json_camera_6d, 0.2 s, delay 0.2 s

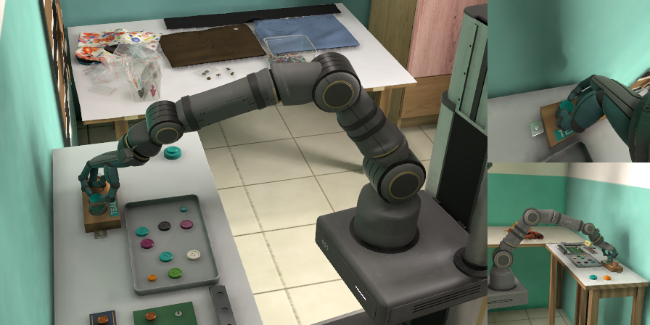R -286 71 1301, -26 95 19, -82 -32 47, 12, tips 14 22 91, 14 55 92, 5 37 56. Base. Camera 847, 0 -82 -57
{"arm": {"position": [-0.286, 0.071, 1.301], "rotation": [-0.506, 0.036, -0.862, -0.821, -0.325, 0.469], "gripper": 0.012, "thumb": [0.014, 0.022, 0.091], "index": [0.014, 0.055, 0.092], "middle": [0.005, 0.037, 0.056]}, "base": [0.000, 0.000, 0.000]}

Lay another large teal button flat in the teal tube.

{"arm": {"position": [-0.255, 0.077, 1.276], "rotation": [-0.493, 0.039, -0.869, -0.831, -0.317, 0.457], "gripper": 0.022, "thumb": [0.013, 0.015, 0.091], "index": [0.013, 0.063, 0.092], "middle": [0.005, 0.037, 0.060]}, "base": [0.000, 0.000, 0.000]}
